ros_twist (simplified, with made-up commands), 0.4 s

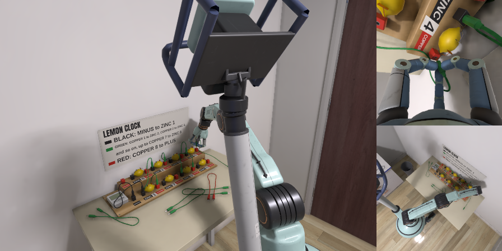R 664 -301 100, 41 0 -91, 91 9 41, 8, tips 0 -12 131, 12 6 131, -9 5 132. Base. Camera -300 563 697, 72 -60 -34, -65 -76 -4

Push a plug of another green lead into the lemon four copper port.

twist: {linear: {x: 0.000, y: -0.001, z: -0.007}, angular: {x: 0.00, y: 0.00, z: 0.00}}
gripper: {position: 0.000}
thumb: {thumb_x: 0.000, thumb_y: 0.000, thumb_z: 0.000}
index: {index_x: 0.000, index_y: 0.000, index_z: 0.000}
middle: {middle_x: 0.000, middle_y: 0.000, middle_z: 0.000}
cmd_vel: {linear: {x: 0.000, y: 0.000}, angular: {z: 0.000}}
